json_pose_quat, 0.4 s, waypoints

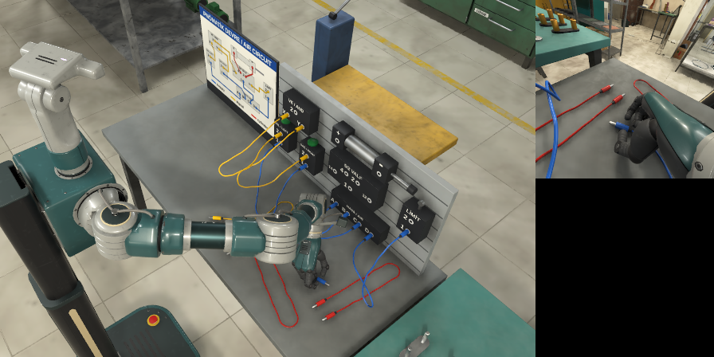R 505 -368 6, 15 -41 -90, -95 -32 -1, 10, tips 17 29 107, 18 65 108, 6 44 74, -10 41 66, -21 39 60. Base. Camera -76 -871 1277, 41 53 -74, 79 -61 0
{"arm": {"position": [0.505, -0.368, 0.006], "rotation": [0.129, 0.791, -0.569, 0.185], "gripper": 0.010, "thumb": [0.017, 0.029, 0.107], "index": [0.018, 0.065, 0.108], "middle": [0.006, 0.044, 0.074], "ring": [-0.010, 0.041, 0.066], "little": [-0.021, 0.039, 0.060]}, "base": [0.000, 0.000, 0.000]}

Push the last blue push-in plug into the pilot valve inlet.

{"arm": {"position": [0.506, -0.369, -0.005], "gripper": 0.011, "thumb": [0.018, 0.029, 0.106], "index": [0.017, 0.065, 0.108], "middle": [0.006, 0.044, 0.075], "ring": [-0.010, 0.040, 0.065]}, "base": [0.000, 0.000, 0.001]}
